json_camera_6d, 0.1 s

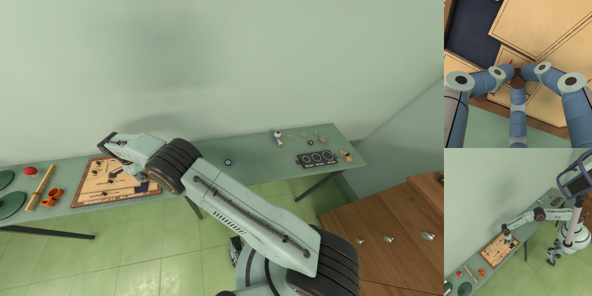R -387 135 743, 2 58 82, -17 -80 57, 11, tips 0 -13 146, 11 6 147, -13 8 146. Base. Camera 713, 0 -57 -82
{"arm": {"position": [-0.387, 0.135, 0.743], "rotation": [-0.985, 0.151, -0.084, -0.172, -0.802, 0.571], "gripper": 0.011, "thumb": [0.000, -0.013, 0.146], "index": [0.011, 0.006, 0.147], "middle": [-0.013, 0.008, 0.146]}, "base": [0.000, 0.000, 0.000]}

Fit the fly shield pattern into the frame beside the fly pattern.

{"arm": {"position": [-0.387, 0.135, 0.743], "rotation": [-0.985, 0.152, -0.084, -0.172, -0.803, 0.571], "gripper": 0.014, "thumb": [0.000, -0.015, 0.146], "index": [0.013, 0.008, 0.147], "middle": [-0.015, 0.009, 0.146]}, "base": [0.000, 0.000, 0.000]}
